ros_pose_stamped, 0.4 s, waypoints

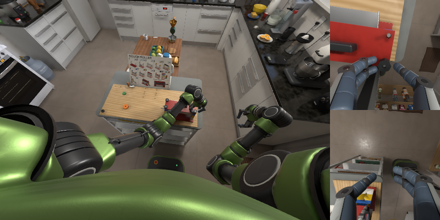R 431 -439 1163, 0 0 -100, -99 -15 0, 36, tips 0 -27 145, 12 26 147, -12 26 147. L 514 -173 1081, 0 0 -100, -1 -100 0, 35, tips 0 27 145, 12 -26 147, -12 -24 146. Base. Head 8 62. Camera 97 7 1825, 46 6 -88, 13 -99 0
right_pose: {position: {x: 0.4309, y: -0.4395, z: 1.1630}, orientation: {x: -0.760, y: 0.650, z: -0.001, w: 0.000}}
right_gripper: {position: 0.0363}
right_thumb: {thumb_x: 0.0000, thumb_y: -0.0273, thumb_z: 0.1450}
right_index: {index_x: 0.0115, index_y: 0.0260, index_z: 0.1466}
right_middle: {middle_x: -0.0115, middle_y: 0.0262, middle_z: 0.1467}
left_pose: {position: {x: 0.5137, y: -0.1729, z: 1.0809}, orientation: {x: -1.000, y: 0.006, z: 0.001, w: 0.001}}
left_gripper: {position: 0.0350}
left_thumb: {thumb_x: 0.0000, thumb_y: 0.0272, thumb_z: 0.1453}
left_index: {index_x: 0.0115, index_y: -0.0261, index_z: 0.1468}
left_middle: {middle_x: -0.0115, middle_y: -0.0237, middle_z: 0.1456}
base: {forward: 0.0000, left: 0.0000, turn_left: 0.000}
head: {pan: 0.133, tilt: 1.081}

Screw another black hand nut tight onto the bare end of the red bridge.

right_pose: {position: {x: 0.4325, y: -0.4406, z: 1.1619}, orientation: {x: -0.760, y: 0.650, z: -0.001, w: 0.000}}
right_gripper: {position: 0.0364}
right_thumb: {thumb_x: 0.0000, thumb_y: -0.0270, thumb_z: 0.1448}
right_index: {index_x: 0.0115, index_y: 0.0258, index_z: 0.1470}
right_middle: {middle_x: -0.0115, middle_y: 0.0265, middle_z: 0.1471}
left_pose: {position: {x: 0.5147, y: -0.1732, z: 1.0810}, orientation: {x: -0.992, y: -0.129, z: 0.000, w: -0.003}}
left_gripper: {position: 0.0357}
left_thumb: {thumb_x: 0.0000, thumb_y: 0.0273, thumb_z: 0.1453}
left_index: {index_x: 0.0115, index_y: -0.0259, index_z: 0.1470}
left_middle: {middle_x: -0.0115, middle_y: -0.0257, middle_z: 0.1466}
base: {forward: -0.0001, left: 0.0002, turn_left: 0.000}
